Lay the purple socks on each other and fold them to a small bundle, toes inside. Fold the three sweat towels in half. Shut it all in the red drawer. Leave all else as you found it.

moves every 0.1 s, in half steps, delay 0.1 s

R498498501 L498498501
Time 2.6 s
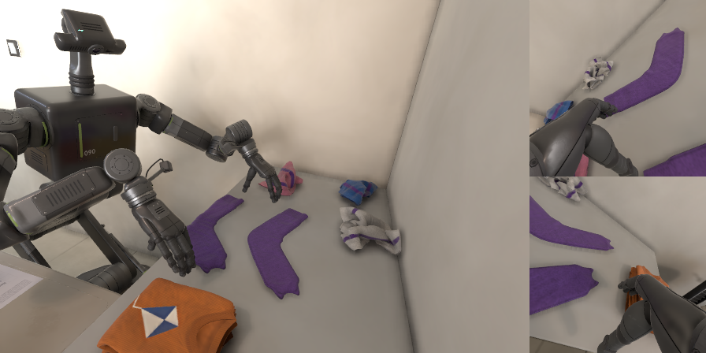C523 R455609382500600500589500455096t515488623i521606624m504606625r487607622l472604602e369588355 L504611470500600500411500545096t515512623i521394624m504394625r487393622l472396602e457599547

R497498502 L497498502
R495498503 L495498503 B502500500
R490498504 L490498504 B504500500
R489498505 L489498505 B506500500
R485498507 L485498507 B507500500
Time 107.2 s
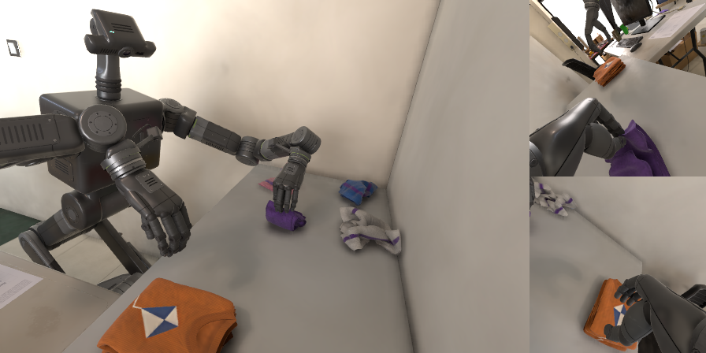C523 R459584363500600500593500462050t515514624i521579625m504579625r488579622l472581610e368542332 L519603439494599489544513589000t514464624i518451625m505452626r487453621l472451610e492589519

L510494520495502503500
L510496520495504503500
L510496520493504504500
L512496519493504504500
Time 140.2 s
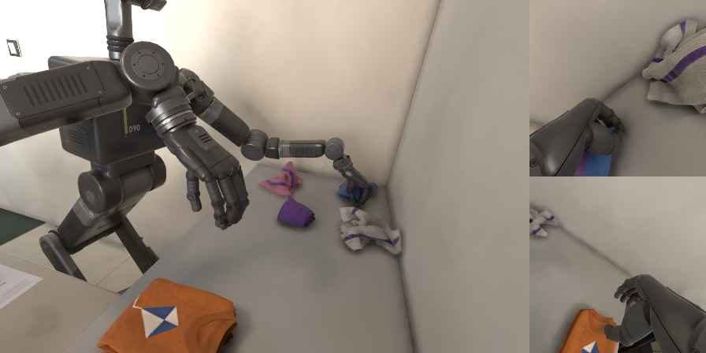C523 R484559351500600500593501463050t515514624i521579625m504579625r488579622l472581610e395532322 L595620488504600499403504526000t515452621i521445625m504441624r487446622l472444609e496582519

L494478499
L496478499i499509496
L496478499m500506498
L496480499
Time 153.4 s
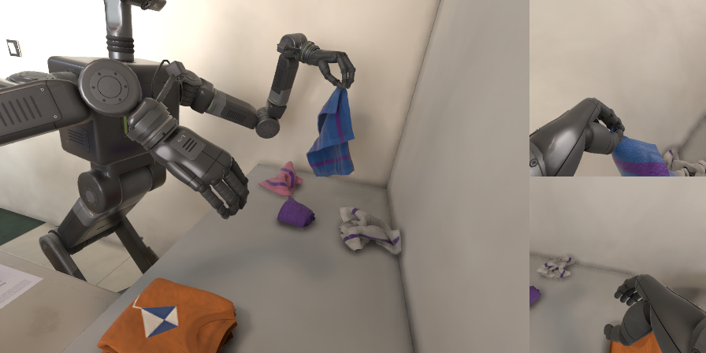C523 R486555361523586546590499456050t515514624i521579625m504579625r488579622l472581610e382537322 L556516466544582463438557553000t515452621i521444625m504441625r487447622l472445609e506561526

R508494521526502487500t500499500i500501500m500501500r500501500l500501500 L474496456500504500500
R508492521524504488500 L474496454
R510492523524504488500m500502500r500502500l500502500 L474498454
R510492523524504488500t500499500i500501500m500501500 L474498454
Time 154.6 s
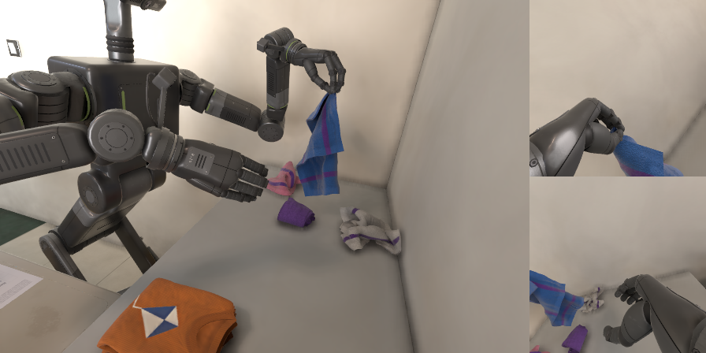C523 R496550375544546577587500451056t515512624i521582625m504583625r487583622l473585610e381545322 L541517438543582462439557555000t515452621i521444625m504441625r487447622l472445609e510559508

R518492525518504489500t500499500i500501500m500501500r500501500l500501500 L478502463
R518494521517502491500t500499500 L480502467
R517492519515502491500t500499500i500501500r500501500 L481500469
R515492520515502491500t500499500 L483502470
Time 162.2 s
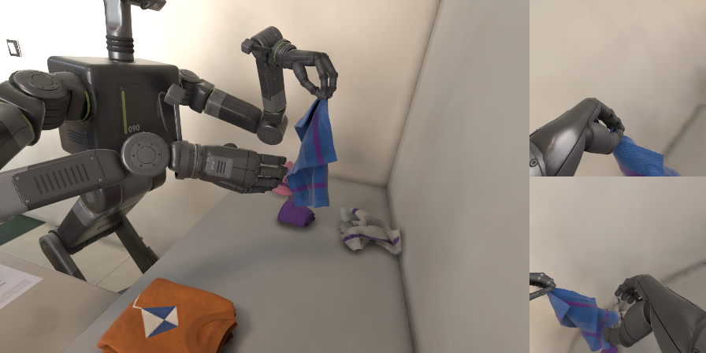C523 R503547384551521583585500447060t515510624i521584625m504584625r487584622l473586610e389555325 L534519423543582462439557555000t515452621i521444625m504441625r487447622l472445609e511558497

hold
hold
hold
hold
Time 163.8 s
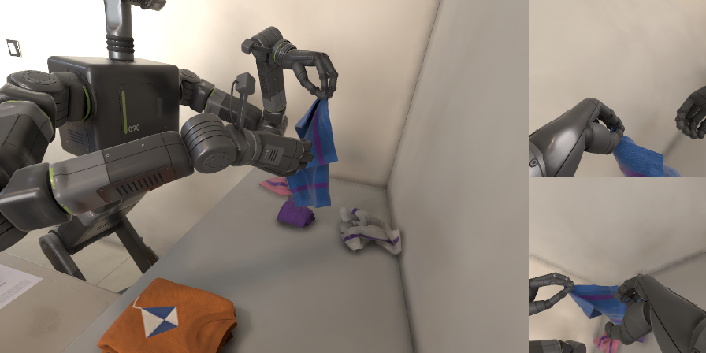C523 R517539400514507599595528485044t515518624i521577625m504578625r487576622l472578609e418553332 L534519423543582462439557555000t515452621i521444625m504441625r487447622l472445609e511558497

R528484534512478512500i500496500m500495500
R525484530512482510500t500502500m500499500r500497500l500497500
R523486527510484511500t501510498i500495499m500498499
R518488521510486509500t500499500i500499500m500499500l500499500
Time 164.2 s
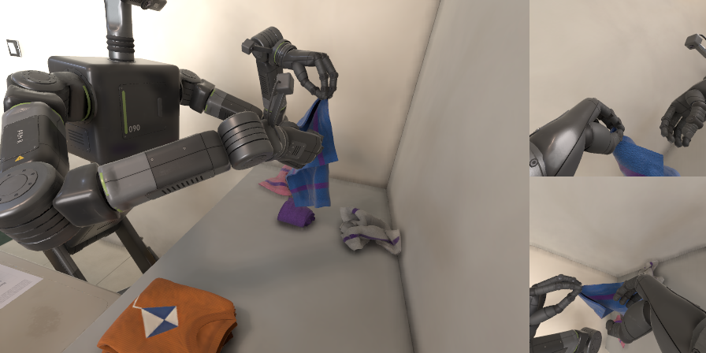C523 R523536406499498600593536501036t515523624i521572625m504574625r487573622l472575609e429554339 L534519423543582462439557555000t515452621i521444625m504441625r487447622l472445609e511558497

R510490512t500506499i500496500m500497500
R503496506t499495502i500501501
Rt500497501
Ri500502500
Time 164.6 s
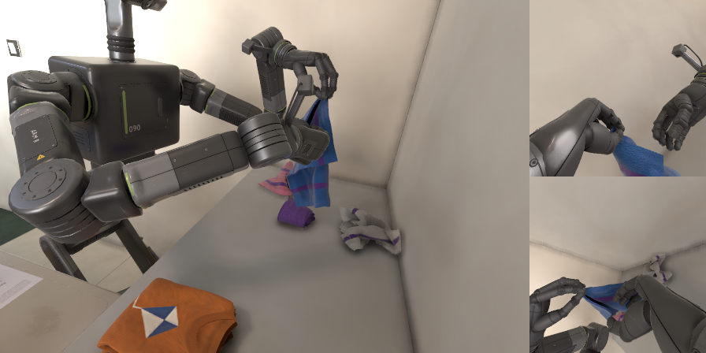C523 R525534408494495600592539507030t515526624i521570625m504571625r488572622l472574609e432554341 L534519423543582462439557555000t515452621i521444625m504441625r487447622l472445609e511558498

Rt500498500
hold
hold
R496498499
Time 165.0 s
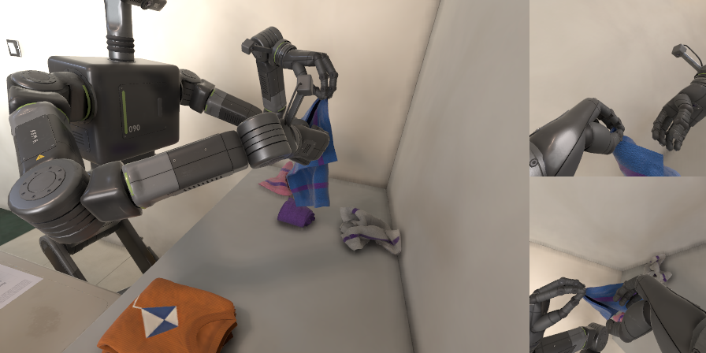C523 R525534408494495600592539507034t515522625i521571625m504571625r488572622l472574609e432554341 L534519423543582462439557555000t515452621i521444625m504441625r487447622l472445609e511558498

R496498499
hold
hold
hold
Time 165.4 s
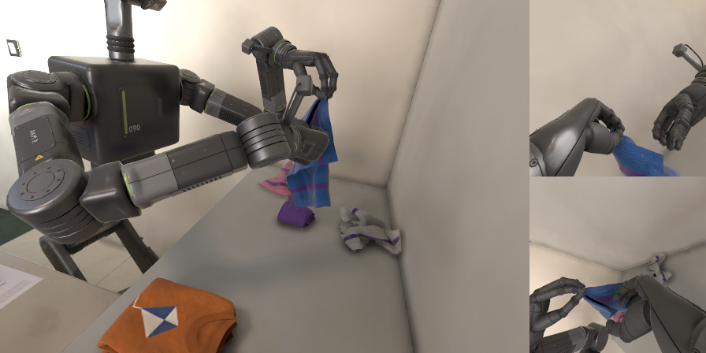C523 R524534408495495600592539507034t515522625i521571625m504571625r488572622l472574609e431554341 L534519423543582462439557555000t515452621i521444625m504441625r487447622l472445609e511558498

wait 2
R497498507
R498496511l500499500
R497496517
R497494519t500501500m500501500r500499500
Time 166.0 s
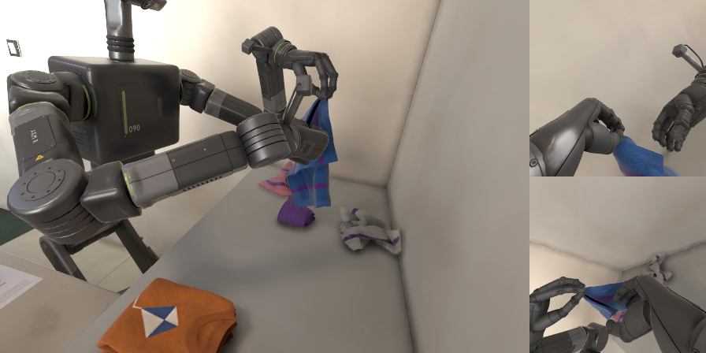C523 R525534409495495600592539507034t515522625i521571625m504571625r488572622l472574609e432554341 L534519423543582462439557555000t515452621i521444625m504441625r487447622l472445609e511558498

R495496521i500499500m500499500
R496496523i500501500m500501500
R496496525500500502500t500505499i500498500m500499500
R496494525t500501500i500501500m500501500l500499500
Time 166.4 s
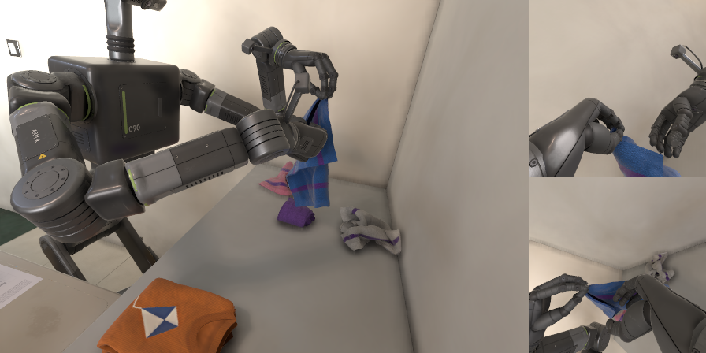C523 R524534413495495600592539507033t515523625i521571625m504571625r488571622l472573609e433554342 L534519423543582462439557555000t515452621i521444625m504441625r487447622l472445609e511558498

R496494525t500505499i500498500m500499500
R498496523t500499500m500498500r500499500
R497496521t500503500i500498500m500499500
R497496519t500497500m500499500e506490501
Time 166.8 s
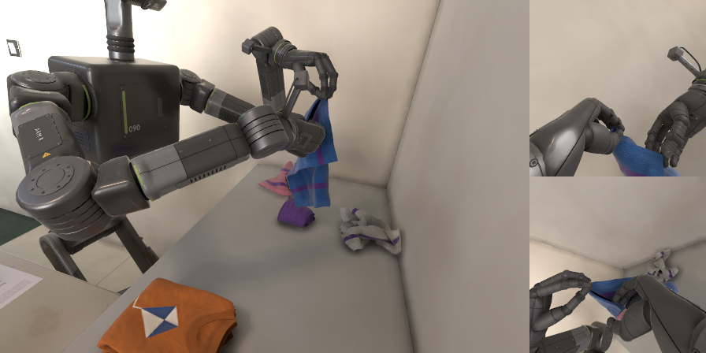C523 R524533418495495600592540507029t515526624i521570625m504570625r488570622l472572609e434553343 L534519423543582462439557555000t515452621i521444625m504441625r487447622l472445609e511558498

R497494517500498500500
R496496513
hold
hold
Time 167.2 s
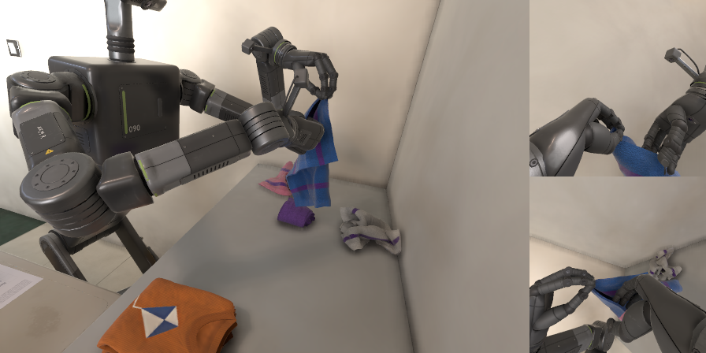C523 R524533421494495600591540508031t515524624i521569625m504570625r488570622l472572609e435552343 L534519423543582462439557555000t515452621i521444625m504441625r487447622l472445609e511558497

R498498502
hold
hold
Rr500497500l500497500
Rt500505499i500497499m500499500r500495500l500494500
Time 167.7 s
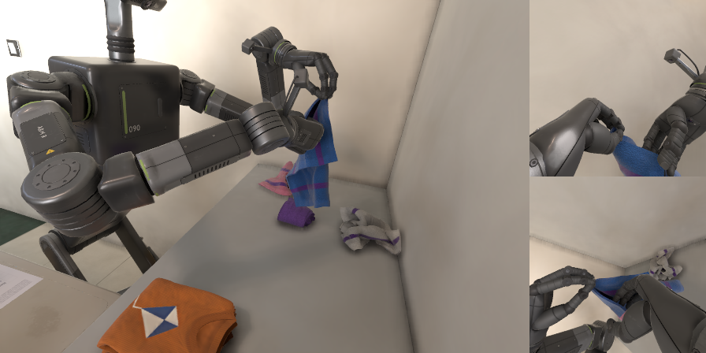C523 R524533421494495600591540508031t515524624i521569625m504570625r488569622l472572609e435552343 L534519423543582462439557555000t515452621i521444625m504441625r487447622l472445609e511558497

Rt500501500i500499500r500499500l500498500
Rt500503500i500498500r500497500l500497500
Rt501510498i500495499m500497499r500498500l500498500
Rt500500501i499500500m500500501r500499500l501500500
Rt500508498i500496499m500497499r500497500l500497500
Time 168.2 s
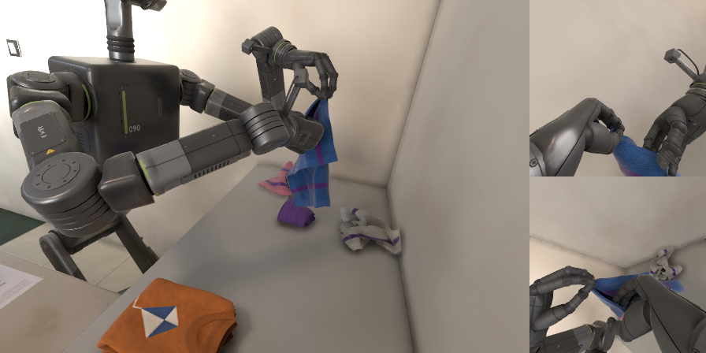C523 R524533421494495600591540508021t516530623i521565624m504568624r488565622l472567609e435552343 L534519423543582462439557555000t515452621i521444625m504441625r487447622l472445609e511558497

Rt499495502i500503501m500500501r500503500l500503500
Rt500498501r500499500l500499500
Rt500502500i500500501m500499500r500498500l500498500
Rt500499500i500499500m500498500r500499500l500499500
Rt500506498i500497499r500497500l500497500
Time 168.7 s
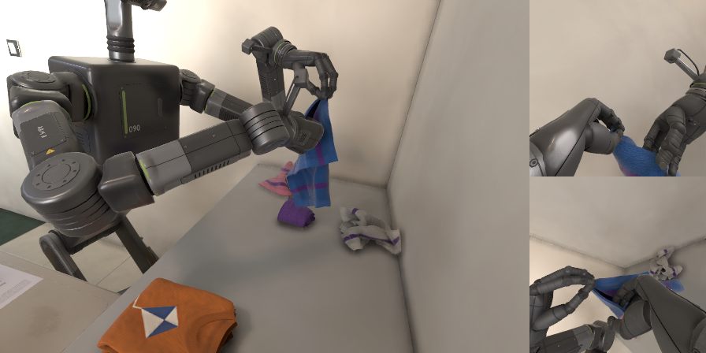C523 R524533421494495600591540508021t515530624i521566625m504567625r488564622l472566609e435552343 L534519423543582462439557555000t515452621i521444625m504441625r487447622l472445609e511558497

Rt501511497i500495498m500497499
Rt500501500i500497500m500496500r500499500l500499500
Rt500501500i500499500m500499500r500498500l500498500
Rt500507498i500495499m500497499r500498500l500498500
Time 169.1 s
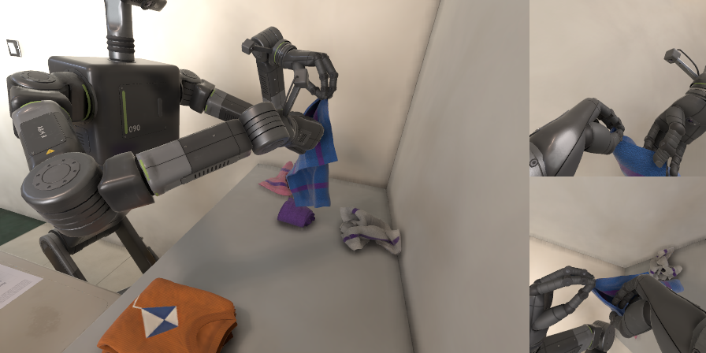C523 R524533421494495600591540508012t516536622i521562624m504563625r488562622l472564609e435552343 L534519423543582462439557555000t515452621i521444625m504441625r487447622l472445609e511558497

Rt500495501i500502500m500501500r500499500l501500500
Rt500503500i500498500m500498500r500497500l500497500
Rt499493503i500503502m500500501r500502500l500502500
Rt500502500i500500501r500499500l500498500
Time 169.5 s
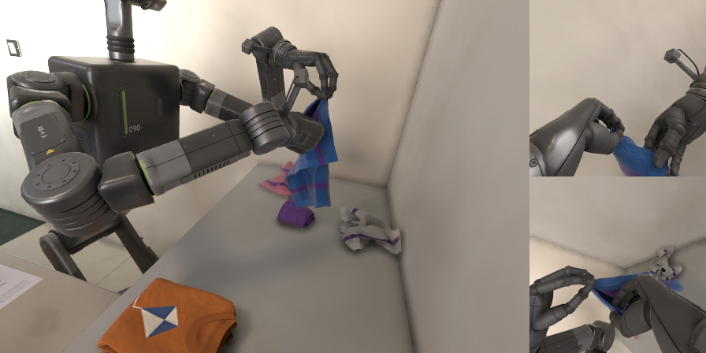C523 R524533421494495600591540508011t515536623i521561624m504562625r488560622l472562609e435552343 L534519423543582462439557555000t515452621i521444625m504441625r487447622l472445609e511558497

Rt501511497i500495499m500497499r500498500l500498500
Rt500497500i500499500m500500501r500501500l500501500
Rt500497501m500501500r500498500l500498500
Rt500502500i500498500m500499500r500497500l500497500
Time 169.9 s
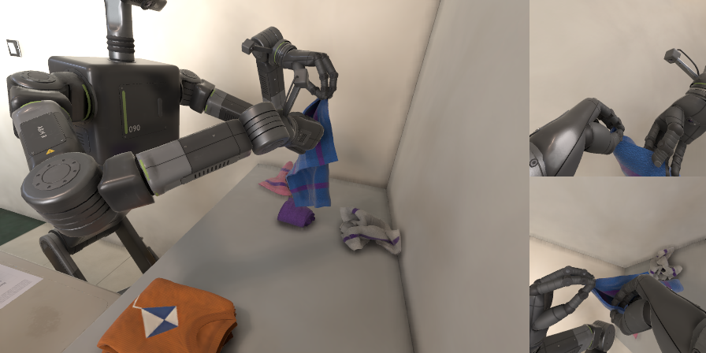C523 R524533421494495600591540508007t516538623i521559625m504561625r488560622l472562609e435552343 L534519423543582462439557555000t515452621i521444625m504441625r487447622l472445609e511558497

Rt501515495i500492497m500496498
Rt502520492i499489496m500494498
Rt502516494i499491497m500495498r500498500l500498500
Rt501513495
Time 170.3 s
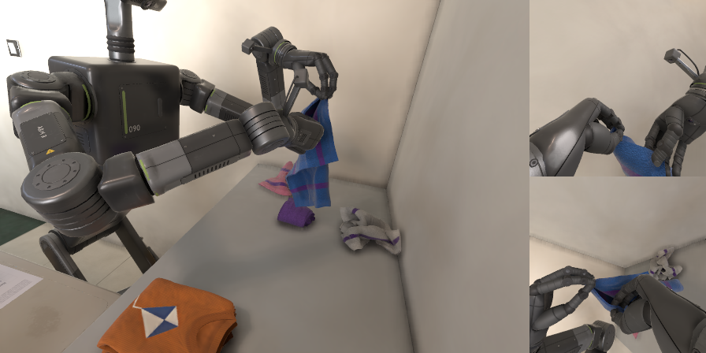C523 R524533421494495600591540508000t516543622i521557624m504558624r488556622l472558609e435552343 L534519423543582462439557555000t515452621i521444625m504441625r487447622l472445609e511558497

Rt502514494
Rt502514494i500490497m501496499r500498500l501499500
Rt502515494
Rl500499500
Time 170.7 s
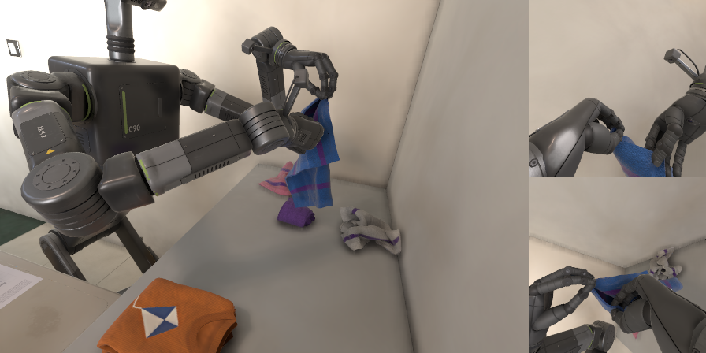C523 R524533421494495600591540508000t516543622i521557625m504557624r488554622l472557609e435552343 L534519423543582462439557555000t515452621i521444625m504441625r487447622l472445609e511558497

Ri499489496m500495498l500499500
Rt501516493r500499500l500498500
hold
hold
